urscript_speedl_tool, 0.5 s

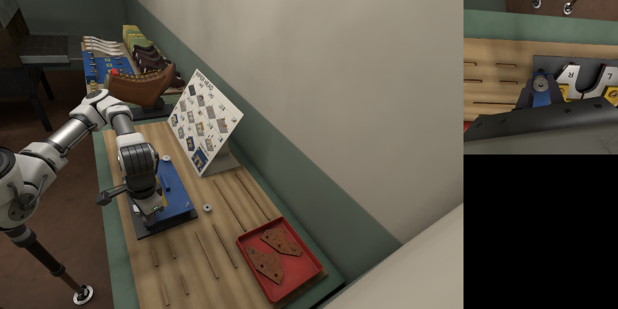R -159 565 347, 0 100 0, -71 0 70, 27. Base. Camera 649, 10 65 76, 99 -15 0

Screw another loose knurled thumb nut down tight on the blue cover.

speedl(in_tool([0.000, -0.001, 0.000, -0.01, 0.00, 2.14]), a=5)
rq_move(169)
set_base([0.000, 0.000, 0.000])
